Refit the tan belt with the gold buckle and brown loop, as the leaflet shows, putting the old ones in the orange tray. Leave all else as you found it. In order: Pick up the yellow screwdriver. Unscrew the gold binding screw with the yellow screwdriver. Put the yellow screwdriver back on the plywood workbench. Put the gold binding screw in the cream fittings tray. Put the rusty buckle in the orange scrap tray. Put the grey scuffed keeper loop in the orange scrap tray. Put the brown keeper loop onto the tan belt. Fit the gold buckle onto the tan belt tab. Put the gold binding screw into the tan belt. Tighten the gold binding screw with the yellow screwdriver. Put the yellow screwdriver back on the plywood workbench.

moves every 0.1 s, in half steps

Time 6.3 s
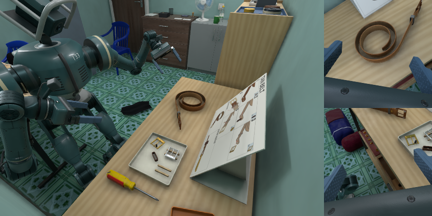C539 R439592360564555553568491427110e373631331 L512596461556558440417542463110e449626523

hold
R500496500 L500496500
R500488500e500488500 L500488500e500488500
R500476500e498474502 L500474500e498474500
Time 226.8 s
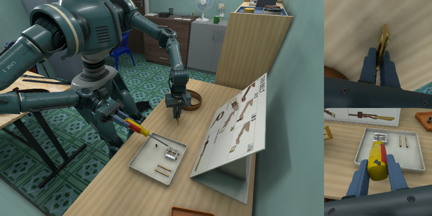C539 R468615367585539465470482406028e367566341 L517635398499600500401499486008e506562471

R480504459553552482500 L498524496500504500500
R482502461549544474500 L500518500
R484502463548534464500 L500512500
R485500465542524460500 L500506500
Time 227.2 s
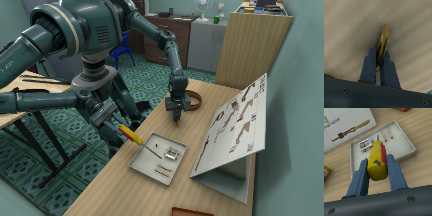C539 R464616359582536455445526421028e364566343 L517638398499600500401499487008e504564470

R491500478527514471500e478494511 L500502500
R496500492e467516529
Re458530542
Re456532550
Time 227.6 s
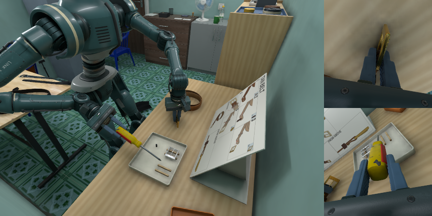C539 R463616356583532454444537426028e357567348 L517639398499600500401499487008e504564470

Re457536558
Re459536562
Re463536566
Re469536569
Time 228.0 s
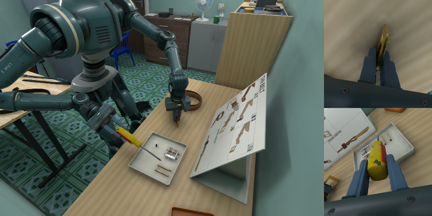C539 R463616356583532454444537426028e348575362 L517639398499600500401499487008e504564470

Re475536569
Re479534571 L500500500500500500530
R498498492511500484500e476530585
R493496478526502461500e475534617
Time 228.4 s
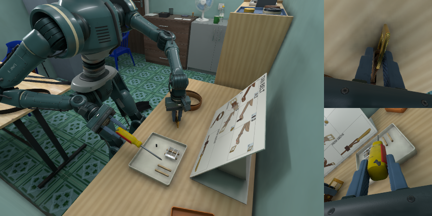C539 R463615355585527456448547428028e343583378 L517639398499600500401499487021e504564470

R487496467532500451500e493552652
R485500467532494453500e529568663 L500496500
R487508465518490463500e560572635 L500486500
R490516454491492478500e574566583 L500474500
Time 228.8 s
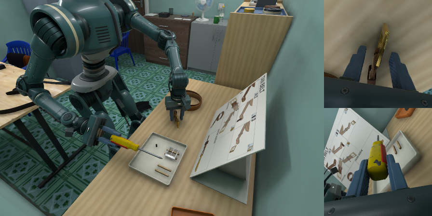C539 R460616346593506463470571436028e348596410 L517636398499600500401499487038e505564470

R493530442462496496500 L500462500
R495542430435504517500 L500456500
R497552428423510529500 L500460500
R499554434429510531500 L500472500
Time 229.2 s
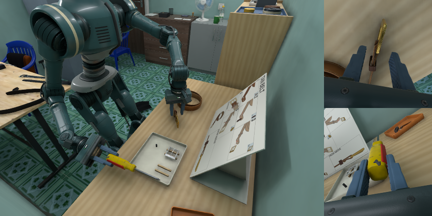C539 R458627331591500459460528413028e366608416 L517628398499600500401499487038e507559471

R500550448443508526500 L500482500
R501542466461506518500
R501532482480504511500
R500522492
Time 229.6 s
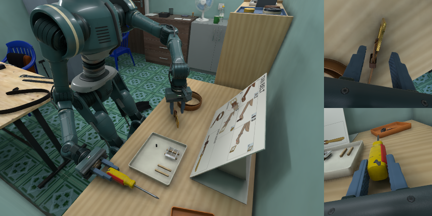C539 R459635325589500455455500411028e377613414 L517626398499600500401499487038e508558472

R500512498
R500504500
hold
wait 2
R500502500498500500500
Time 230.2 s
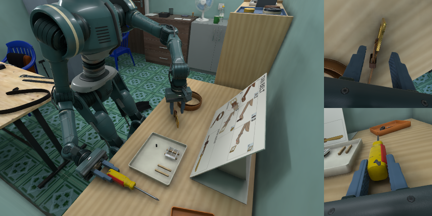C539 R459636325589500455455501411028e378613414 L517626398499600500401499487038e508558472

R500504500
R500506500
R500506500
R500506500
